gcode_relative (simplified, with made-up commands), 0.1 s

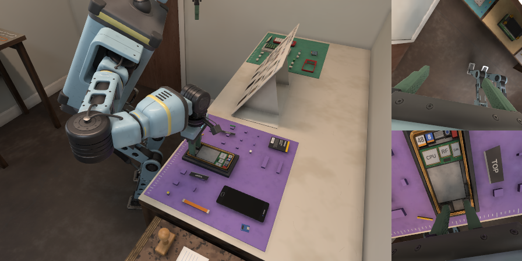R 334 -397 33, 0 0 -100, -46 -89 0, 30. L 345 429 209, 0 0 -100, 0 -100 0, 110. Base. Camera 332 -1022 689, 0 74 -68, 100 0 0

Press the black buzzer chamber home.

T1 G91 G1 X0.6 Y0.0 Z-0.1 A0.0 B0.0 C0.0 S30.4
